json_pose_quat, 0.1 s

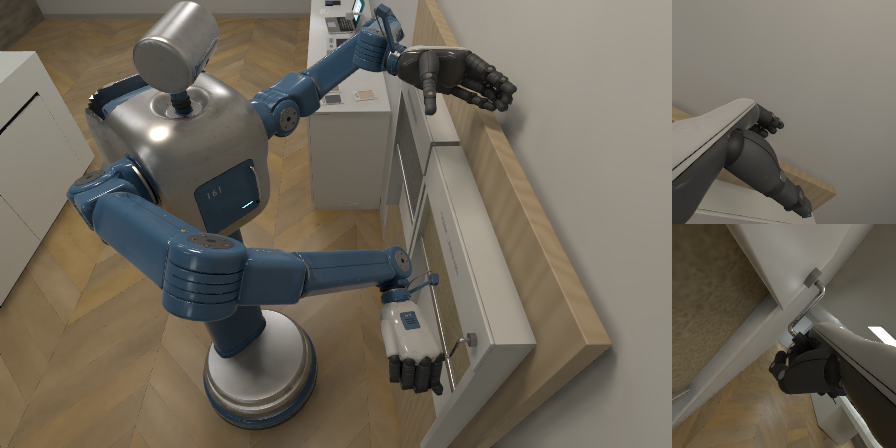R 832 -10 1405, 42 -39 -82, 73 -40 56, 0, tips 50 92 145, 29 60 90, 7 57 91, -14 54 83, -31 53 77. L 604 348 1852, 84 -52 -15, -53 -84 -9, 136, tips 21 15 175, 30 -148 177, 6 -149 178, -18 -150 173, -40 -147 146. Camera 904 -344 2265, -46 48 -74, 72 69 0
{"right": {"position": [0.832, -0.010, 1.405], "rotation": [0.285, 0.831, 0.469, 0.091], "gripper": 0.000, "thumb": [0.050, 0.092, 0.145], "index": [0.029, 0.060, 0.090], "middle": [0.007, 0.057, 0.091], "ring": [-0.014, 0.054, 0.083], "little": [-0.031, 0.053, 0.077]}, "left": {"position": [0.604, 0.348, 1.852], "rotation": [0.149, 0.718, -0.240, 0.636], "gripper": 0.136, "thumb": [0.021, 0.015, 0.175], "index": [0.030, -0.148, 0.177], "middle": [0.006, -0.149, 0.178], "ring": [-0.018, -0.150, 0.173], "little": [-0.040, -0.147, 0.146]}}

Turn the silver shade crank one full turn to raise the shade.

{"right": {"position": [0.846, -0.025, 1.402], "rotation": [0.285, 0.831, 0.469, 0.092], "thumb": [0.048, 0.092, 0.145], "index": [0.029, 0.059, 0.091], "middle": [0.007, 0.057, 0.092], "little": [-0.031, 0.054, 0.077]}, "left": {"position": [0.605, 0.348, 1.852], "rotation": [0.149, 0.718, -0.241, 0.636]}}
